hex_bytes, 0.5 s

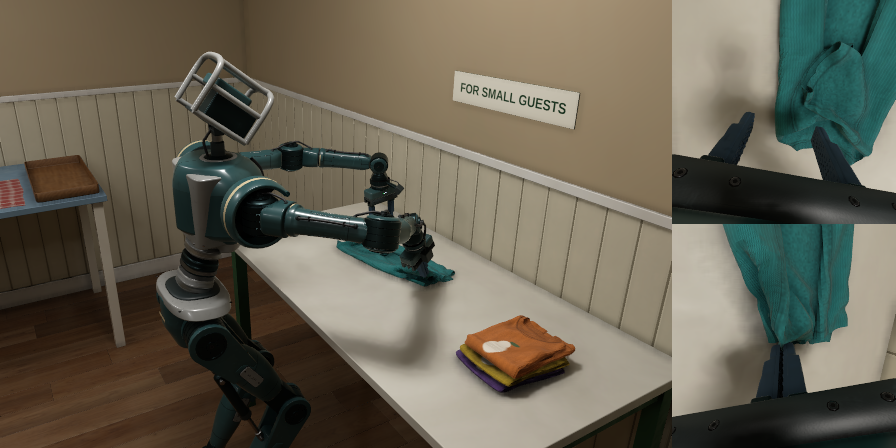R 268 820 1604, 30 89 34, 61 -46 65, 2. L 162 774 1929, 8 100 6, -84 10 -53, 66. Base. Camera 874, 0 38 92, 100 0 0

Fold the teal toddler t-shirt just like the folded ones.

80A7F17A887E7EA82AFFF80080080080080080065E800800800
